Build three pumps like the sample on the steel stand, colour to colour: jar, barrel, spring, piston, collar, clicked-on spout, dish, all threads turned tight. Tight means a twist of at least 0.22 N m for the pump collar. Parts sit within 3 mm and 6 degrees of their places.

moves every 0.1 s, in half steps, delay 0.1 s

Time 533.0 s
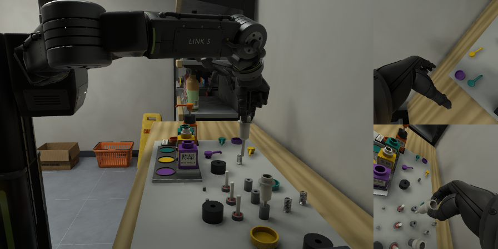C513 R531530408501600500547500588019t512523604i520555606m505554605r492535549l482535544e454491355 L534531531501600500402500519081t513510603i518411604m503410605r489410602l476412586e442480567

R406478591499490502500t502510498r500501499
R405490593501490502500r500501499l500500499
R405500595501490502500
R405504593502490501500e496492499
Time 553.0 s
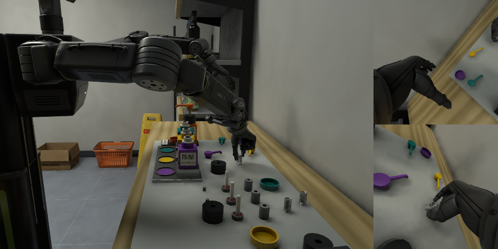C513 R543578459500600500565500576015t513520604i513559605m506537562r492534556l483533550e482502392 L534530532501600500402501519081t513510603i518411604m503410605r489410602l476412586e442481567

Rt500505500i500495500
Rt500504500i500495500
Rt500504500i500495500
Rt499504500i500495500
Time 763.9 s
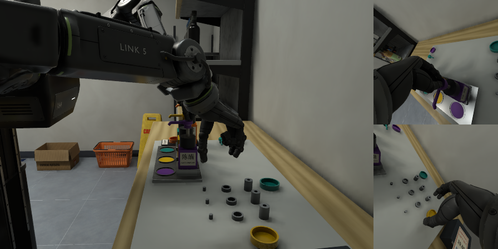C513 R515545374500600500588500548059t513503604i520575605m505575605r492533555l482532550e439492313 L500539438500600500443500418003t513468604i520453605m505452605r492466553l482466548e457458478

Lr500500502l500501502
hold
hold
hold
L499500502
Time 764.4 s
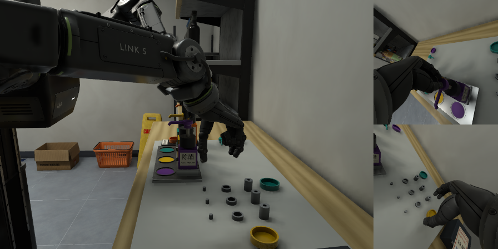C513 R515545374500600500588500548059t513503604i520575605m505575605r492533555l483532550e439492313 L500538438500600500443500418006t513470605i520451606m505451605r492466555l482468550e456458478

hold
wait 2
L498480506500502500500t500502500i500498500m500498501e492488500
L501462513t500508500i500492500m500492501e485478509
L513460539500504500500t500513500i500487500m500487500e489480534
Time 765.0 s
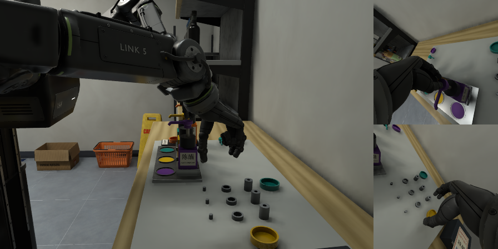C513 R515545374500600500588500548059t513503604i520575605m505575605r492533555l483532550e439492313 L500537438500600500443500418008t512471605i520450606m505450605r492466555l482468550e455456479

L526474567500506500500t500516500i500485500m500484500e490482547
L540500591500506500500e492488554
L548520606500506500500e499498558
L548536608500506500500e508512562
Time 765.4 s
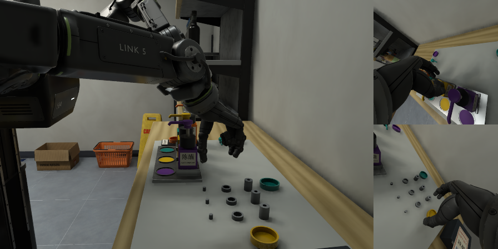C513 R515545374500600500588500548059t513503604i520575605m505575605r492533555l483532550e439492313 L505533449500600500440500420039t512486605i520435606m505434606r492466555l482468550e454453488

R498498501 L548544608501506498500
L546552607501506498500e521544578
L545556605501506498500e524560589
L545558605500506500500e522570591
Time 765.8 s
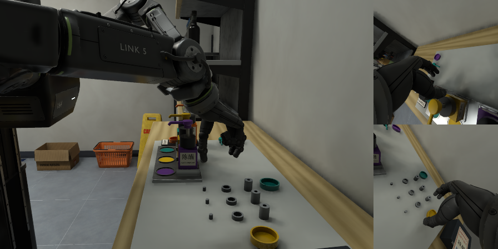C513 R515545374500600500588500548059t513503604i520575605m505575605r492533555l482532550e439492313 L514541468500600500437500422042t512488605i520434606m505433606r492466555l482468550e456459501

L545560605500506500500
L545560605501506498500e510564573
L545560603501506498500e506570570
L545560603501506498500e502584577
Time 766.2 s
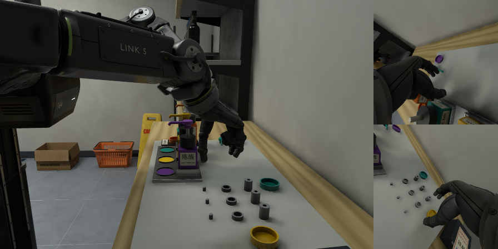C513 R515545374500600500588500548059t513503604i520575605m505575605r492533555l483532550e439492313 L522552486499600500434499425042t512488605i520434606m505433606r492466555l482468550e458471515

L545560603501506498500e498596578
L545560605501506498500e496600569
L543558604501506498500e490594560
L539554595501506498500e491582543
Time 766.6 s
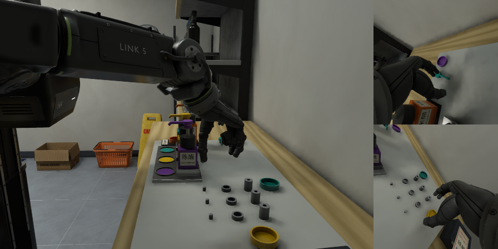C513 R515545374500600500588500548059t513503604i520575605m505575605r492533555l483532550e439492313 L530562503499600500431499427042t512488605i520434606m505433606r492466555l482468550e457487527

L534546582501506498500
L525534561
L518522542501504498500
L510512523
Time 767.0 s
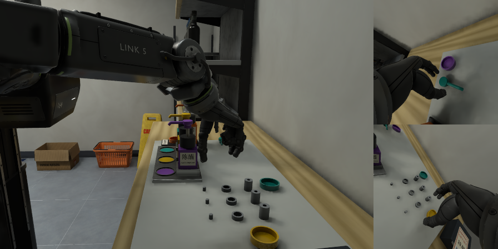C513 R515545374500600500588500548059t513503604i520575605m505575605r492533555l483532550e439493313 L535570517499600500429499430042t512488605i520434606m505433606r492466555l482468550e456495531

hold
hold
hold
hold
hold
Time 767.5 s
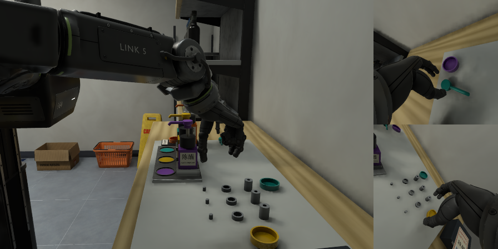C513 R515545374500600500588500548059t513503604i520575605m505575605r492533555l482532550e439492313 L537571519500600500428500430042t512488605i520434606m505433606r492466555l482468550e456496531

hold
L498498499
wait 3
L496510499
L496524501e502528501
L494538500e504538499
L496546501
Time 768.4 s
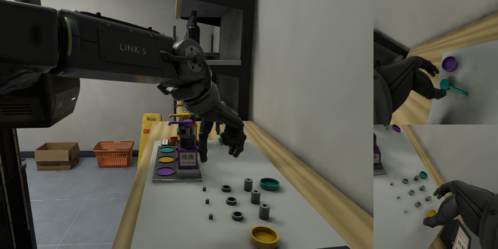C513 R515545374500600500588500548059t513503604i520575605m505575605r492533555l482532550e439492313 L536574518500600500428500430042t512488605i520434606m505433606r492466555l482468550e456499531

L496538501
L496524501
hold
L498502499
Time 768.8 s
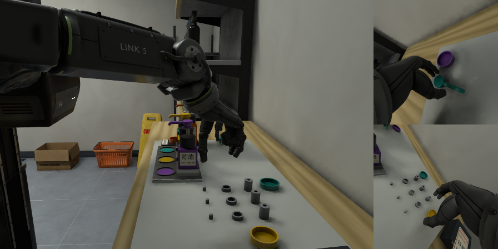C513 R515545374500600500588500548059t513503604i520575605m505575605r492533555l483532550e439492313 L536580518500600500428500430042t512488605i520434606m505433606r492466555l482468550e456502531

hold
hold
L498500501
hold
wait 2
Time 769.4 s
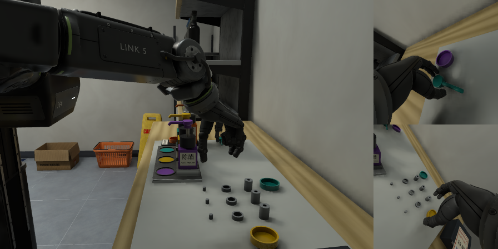C513 R515545374500600500588500548059t513503604i520575605m505575605r492533555l482532550e439492313 L536580518500600500428500430042t512488605i520434606m505433606r492466555l482468550e457502531

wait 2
Lt500494500i500506500m500506500
hold
Lt500494500i500506500m500506500
Lt500495500i500507500m500506500
Lt500495500i500507500m500506500
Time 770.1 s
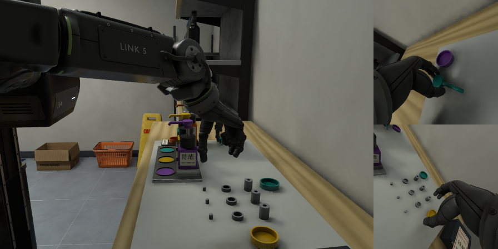C513 R515545374500600500588500548059t513503604i520575605m505575605r492533555l483532550e439492313 L536580518500600500428500430030t512482605i520440606m505439606r492466555l482468550e457502531

Lt500495500i500507500m500506500
Lt500500499i500502499m500506499
Lt501495499i500504499m500502499
Lt501489497i499505498m500503498r500500498l501499498
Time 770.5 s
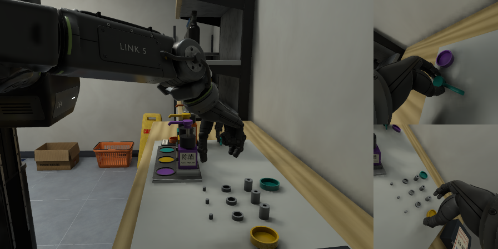C513 R515545374500600500588500548059t513503604i520575605m505575605r492533555l482532550e439492313 L536580518500600500428500430025t512482605i520445606m505445606r492466555l482468550e457502531

Lt501487498
Lt501490498r500500497
L496494501l500500498
L494478500i500506499r500500498l500500498
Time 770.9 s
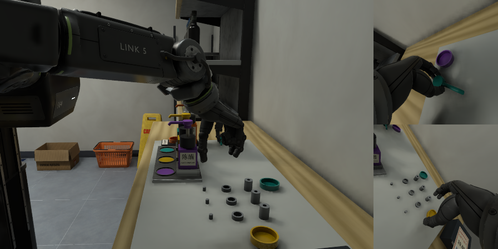C513 R515545374500600500588500548059t513503604i520575605m505575605r492533555l482532550e439492313 L536580518500600500428500430024t513480604i520444606m505444605r492466553l482467548e457502531

L489456495498504499500r500500498
L477434486498518499500m500504499r500500498l500500498
L460416473500534500500r500500498
L446404463500552500500t501490498r500500498l500500498e449442553
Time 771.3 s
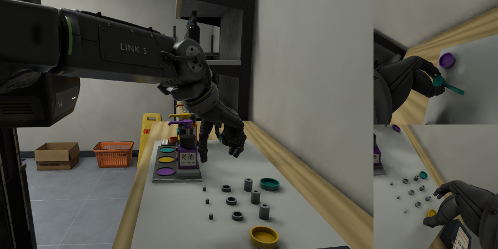C513 R515545374500600500588500548059t513503604i520575605m505575605r492533555l482532550e439492313 L534573517500600500425500434024t512480604i521445606m505444605r492466551l482467546e452497536

L437398456500564500500t501489497i498507498m500505498r500500498e438438556
L432396451500570500500t501488497l500499498
L429396448500574500500r499499499
L428398446499574502500i499507498
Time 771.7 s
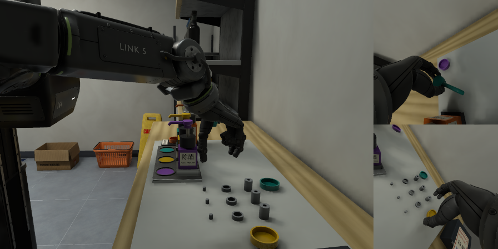C513 R515545374500600500588500548059t513503604i520575605m505575605r492533555l482532550e439492313 L524555509501600500406501466023t512480604i520445606m505444605r492466549l482466544e441487545

L424400445499574502500
L418408441499574502500r500499499l500499499
L415418438500574500500e445478527
L417440439500574500500e455486521
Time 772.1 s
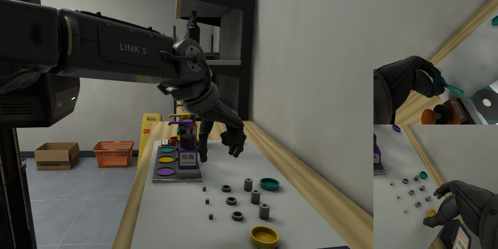C513 R515545374500600500588500548059t513503604i520575605m505575605r492533555l483532550e439492313 L511539499500600501400500509023t512480604i520445606m505444605r491465548l482465543e430483551

L424460443499574502500e467496516
L440480455498566501500e478508513
L455494467498552501500e487508509
L472500480498534501500
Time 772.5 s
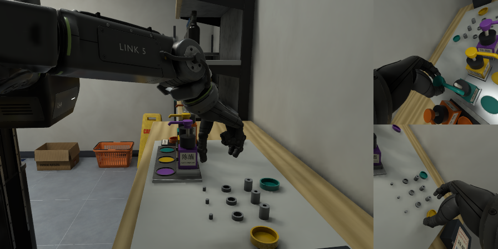C513 R515545374500600500588500548059t513503604i520575605m505575605r492533555l483532550e439492313 L499532490501600501412500548023t512480604i520445606m505444605r492465547l482465542e425483554

hold
hold
hold
hold
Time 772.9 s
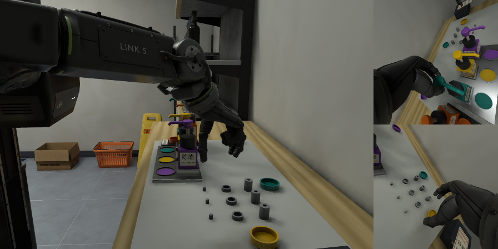C513 R515545374500600500588500548059t513503604i520575605m505575605r492533555l483532550e439492313 L497533488500600500418500557023t512480604i520445606m505444605r492465547l482465542e425483554

L497512495507496496500
L494526490515492490500
L491534487525494484500
L491534487528496481500
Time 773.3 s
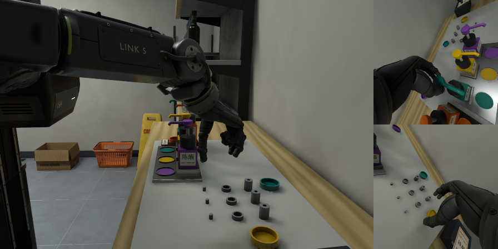C513 R515545374500600500588500548059t513503604i520575605m505575605r492533555l482532550e439492313 L497535488502600504417500555023t512480604i520445606m505444605r492465547l482465542e426483554

L492528492523500485500
L495520497511500490500
L496514499
L498510501
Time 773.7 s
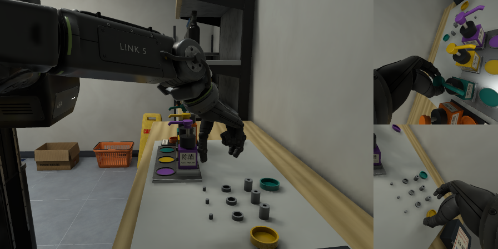C513 R515545374500600500588500548059t513503604i520575605m505575605r492533555l482532550e439492313 L496540486511598517416500554023t512480604i520445606m505444605r492465547l482465542e429482552

L499506504497500503500
L500502506490500508500
L502500507482500514500
L504498509475500518500
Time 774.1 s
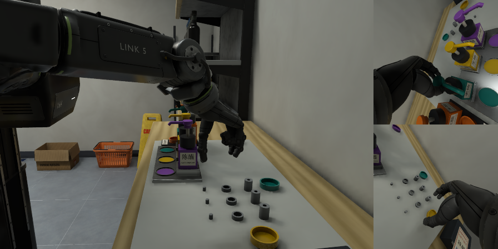C513 R515545374500600500588500548059t513503604i520575605m505575605r492533555l482532550e439492313 L496541487509599514416500554023t512480604i520445606m505444605r492465547l482465542e428483553

L504500509472500519500
L504500507473500516500
L501500504483500510500
L499498502490500506500
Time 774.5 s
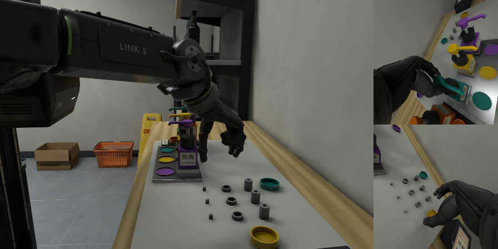C513 R515545374500600500588500548059t513503604i520575605m505575605r492533555l483532550e439492313 L497542487498600498416499554023t512480604i520445606m505444605r492465547l482465542e426486554

hold
hold
hold
L498502501
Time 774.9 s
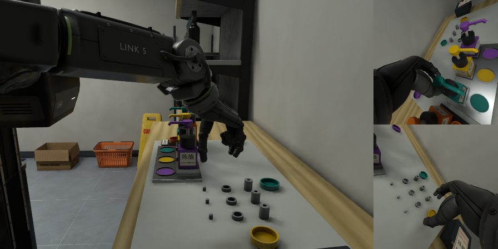C513 R515545374500600500588500548059t513503604i520575605m505575605r492533555l482532550e439492313 L497541487496600495416499554023t512480604i520445606m505444605r492465547l482465542e426486554

L498506501
L498506501
L498504499t502489498m500504499r500499499
hold
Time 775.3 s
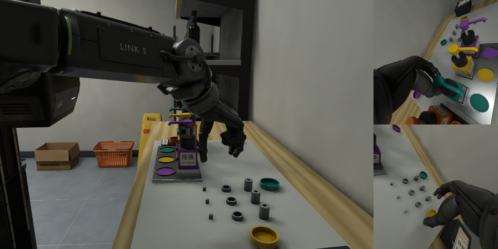C513 R515545374500600500588500548059t513503604i520575605m505575605r492533555l483532550e439492313 L497542488496600495416499554023t512480604i520445606m505444605r492465547l482465542e426487554

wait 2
Lt501491498i499505498m500503499
Lt500497500i500502500m500501500
Lt500501500i500499500m500499500
Lt500501500i500499500m500499500
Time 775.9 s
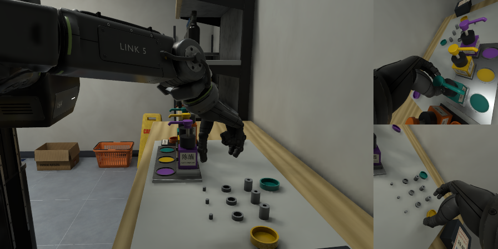C513 R515545374500600500588500548059t513503604i520575605m505575605r492533555l482532550e439492313 L497542487496600496416499554025t513481605i520444606m505444605r492464547l482465542e426487554

L498492501t500502500i500498500m500498500
L496484501t500502500i500497500m500497500e499488498
L498478501t500504500i500496500m500496500
L496478499t500502500i500495500m500496500r500501502l500501502
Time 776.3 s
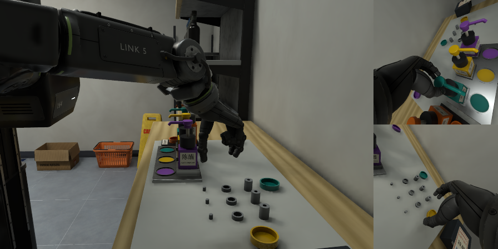C513 R515545374500600500588500548059t513503604i520575605m505575605r492533555l482532550e439492313 L497541488496600496416499554031t513484605i520441606m505441605r492464547l482465542e426485554

L498484499t500500499r500501503l500502504
Lt500499500r500502506l500501503
Lt500499500r500500504l501501505
Lr500500502
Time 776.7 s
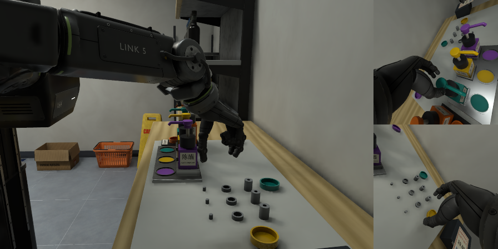C513 R515545374500600500588500548059t513503604i520575605m505575605r492533555l483532550e439492313 L497539487496600496416499554034t513484604i520437606m505438605r492466552l482466546e426485554

Lr500500502
Ll500501502
L498498501503500497500t500494500i500508500m500506500r500501503
L497496503508500494500t500489500i500513500m500512500l500500501
L495494503508500492500t500488500i500513500m500512500
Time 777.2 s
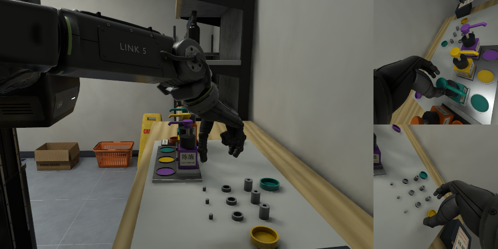C513 R515545374500600500588500548059t513503604i520575605m505575605r492533555l483532550e439492313 L497539488497600497416500554028t513482605i520441606m505441606r492466554l482468550e426484554

L498496501t500492500m500506500
Lm500504500
Lt500497499i499503499m500503499
L498502501t501488496i498507497m500508497r500500499l500500499
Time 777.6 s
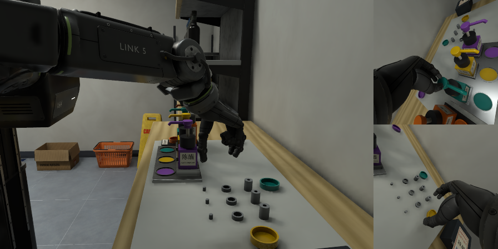C513 R515545374500600500588500548059t513503604i520575605m505575605r492533555l482532550e439492313 L497538488500600500416500554009t513472605i520451606m505450606r492466555l482467550e425484554

L496504501t500499500i500500499m500501500r500500501l501500500
L496508501t500501501
L498508499i501496501r500500501l500500501
L498510499m500498500
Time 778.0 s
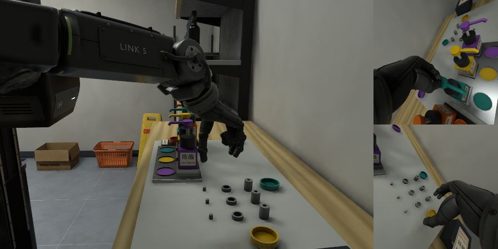C513 R515545374500600500588500548059t513503604i520575605m505575605r492533555l482532550e439492313 L497539488500600500416500554003t513469604i520453605m505453605r492466556l483467550e425484554

L500514500
L500518500
L499522502t500502500
L501524502m500498501
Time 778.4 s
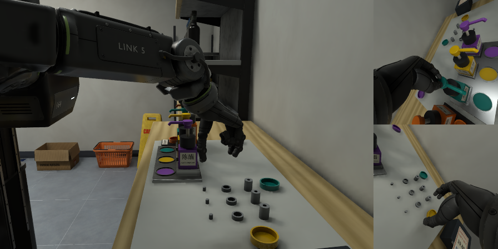C513 R515545374500600500588499548059t513503604i520575605m505575605r492533555l483532550e439492313 L497539488501600500416501554004t513469604i520452605m505452604r492466556l482467550e426485554

Li500499501
Lt500500501m500498501
L499522504t501492498i500502500m500502500r500500498l500500499
Lt502484494i499505498m500507497l500500498
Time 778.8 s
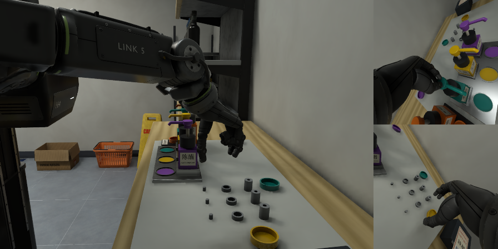C513 R515545374500600500588500548059t513503604i520575605m505575605r492533555l482532550e439492313 L497540487501600500416501554002t513468604i519454605m505452604r492466556l482467550e426485554

Lt502482492i499507497m500509496r500500497l501500498
Lt501490496i499503499m500504498l501500498
L497518505t501496499i500501500m500501500r500500498l501500498
L497516505t501499500i500499501m499499501r500500498
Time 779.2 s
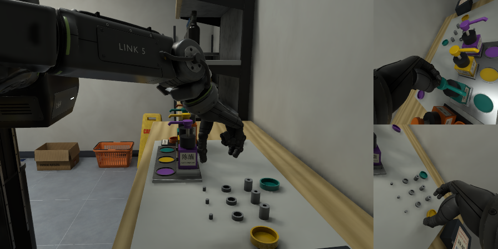C513 R515545374500600500588500548059t513503604i520575605m505575605r492533555l483532550e439492313 L497540487501600499416501554000t513462602i519457603m505456603r492467552l483467547e426485554

L497514505t500502501i500498501m500498501r500500498l500500498
L497512505t500503501i500497501r500500498l500500498
L497510505t500504502m500497502r500499498
Lt500504502i501497502r500499499l500499500
L497506503t500502501i501498501m500499501
